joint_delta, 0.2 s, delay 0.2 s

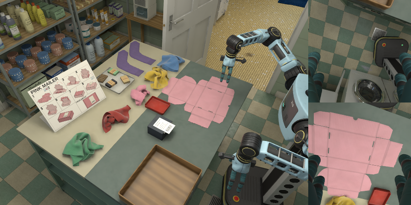R joints 126 50 -107 101 -66 97 139, 441 -228 292, 0 0 -100, 0 100 0, 112, tips 19 -66 131, 19 66 131, -19 66 131, -19 -66 131. L joints 15 115 -4 104 -64 96 -78, 357 440 299, 0 0 -100, 0 -100 0, 112, tips 19 66 131, 19 -66 131, -19 -66 131, -19 66 131. Torso joints 726. Base. Camera 566 984 1233, 18 -66 -73, -96 -27 1

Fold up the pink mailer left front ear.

R498510498498497500488500 L484507518506505498511500 B504479470
